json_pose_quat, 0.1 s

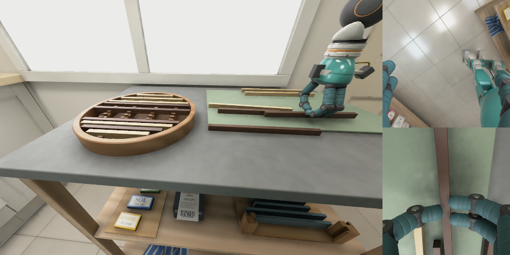R 157 -555 26, 0 0 -100, -64 77 0, 6, tips 0 -13 129, 12 11 130, -12 11 130. L 321 403 312, 0 -1 -100, 0 -100 1, 126, tips 0 75 145, 12 -74 147, -12 -74 147. Base. Head -46 33. Camera 170 -64 196, 59 -61 -54, -72 -70 0
{"right": {"position": [0.157, -0.555, 0.026], "rotation": [0.000, 0.341, -0.940, 0.000], "gripper": 0.006, "thumb": [0.000, -0.013, 0.129], "index": [0.012, 0.011, 0.130], "middle": [-0.012, 0.011, 0.130]}, "left": {"position": [0.321, 0.403, 0.312], "rotation": [0.003, 1.000, 0.001, -0.001], "gripper": 0.126, "thumb": [0.000, 0.075, 0.145], "index": [0.012, -0.074, 0.147], "middle": [-0.012, -0.074, 0.147]}, "base": [0.000, 0.000, 0.000], "head": [-0.800, 0.567]}

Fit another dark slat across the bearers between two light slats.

{"right": {"position": [0.162, -0.552, 0.050], "gripper": 0.000, "thumb": [0.000, -0.008, 0.126], "index": [0.012, 0.007, 0.128], "middle": [-0.012, 0.007, 0.129]}, "head": [-0.799, 0.567]}
